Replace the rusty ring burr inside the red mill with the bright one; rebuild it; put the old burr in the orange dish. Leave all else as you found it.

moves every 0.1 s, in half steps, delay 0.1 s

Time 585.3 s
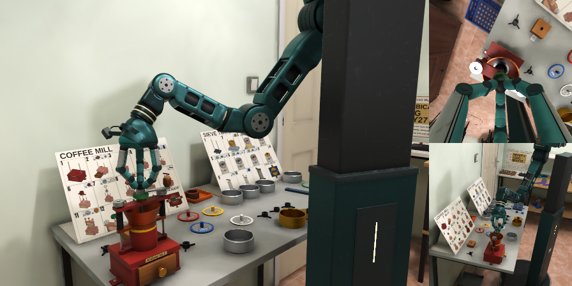C510 R452559452498600499575502566013t500485651i513507651m488507651e525525481

hold
hold
hold
hold
R501522501
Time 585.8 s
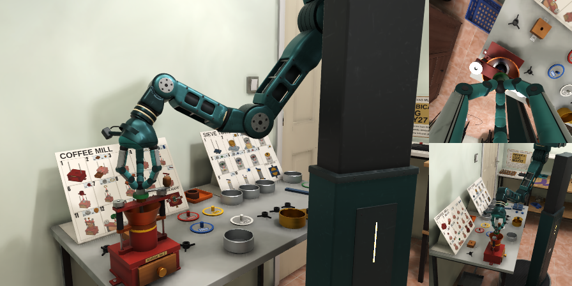C510 R452559452498600499575502566013t500485651i513507651m488507651e525525481

R501512501
R501504501
R501496501m531482475
R501496501
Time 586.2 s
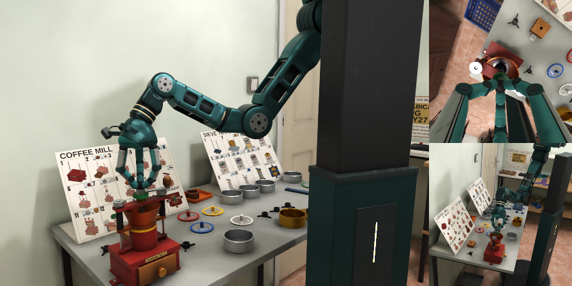C510 R452558452499600500575501566013t500485651i513507651m488507651e524525481

hold
hold
hold
hold
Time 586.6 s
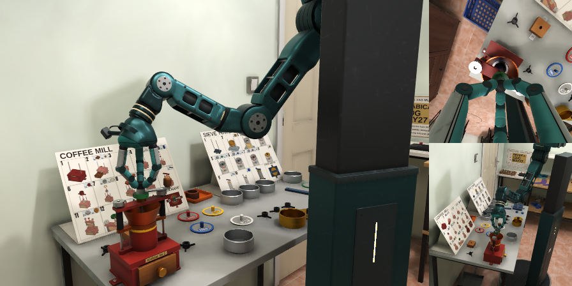C510 R452558452500600500575500566013t500485651i513507651m488507652e524525481

hold
hold
Rt500513494i483490490m517490490
Rt500501500i499500500m501500500
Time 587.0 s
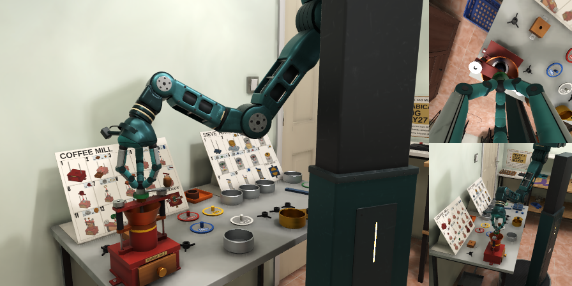C510 R452558452500600500575500566013t500485651i513507651m488507652e524525481

Rt500499500i501500500m499500500
R501496499t500499499i501501499m499501499
R501484499t500498499i501501499m499501499
R500468500t500498499i501501499m498501499
